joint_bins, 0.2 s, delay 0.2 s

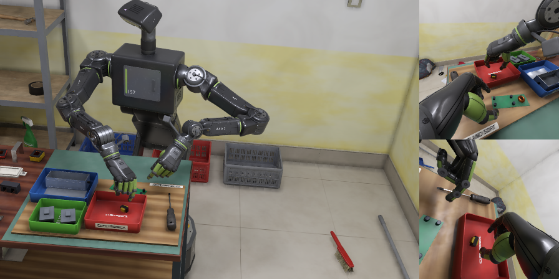R joints 77 1 -73 56 73 -56 -22, 609 113 83, 20 -3 -98, 34 94 4, 24, tips 15 20 124, 15 75 126, 7 44 74, -10 40 66, -22 39 59. L joints 44 66 -51 125 54 -48 77, 462 167 99, 6 -61 -79, -100 -10 0, 27, tips 15 -18 125, 15 -77 126, 6 -44 74, -10 -40 66, -22 -39 60. Torso joints 407. Base. Camera 1926 640 1165, -85 -15 -51, -22 97 7

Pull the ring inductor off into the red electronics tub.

128 128 128 129 128 128 128 66 128 128 128 128 130 129 128 128 129 128 128 128 128 128 128 128 128 128 128 128 128 128 73 128 128 128 128 128 128 128 128 128 128 128 128 128 128 128 128 128 128 128
